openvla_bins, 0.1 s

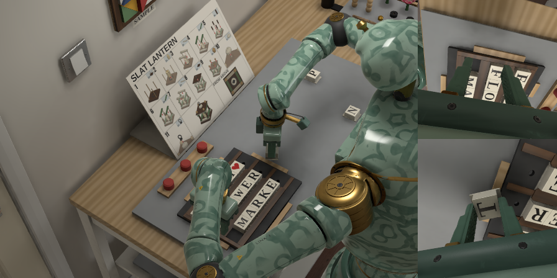R 179 25 1775, 5 64 76, -11 76 -64, 33. L 17 214 1567, 5 64 77, -81 -42 41, 44. Base. Camera 1457, -5 -64 -76

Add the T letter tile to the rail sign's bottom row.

131 135 122 126 104 100 1 128 128 128 128 128 128 101 128 128 128
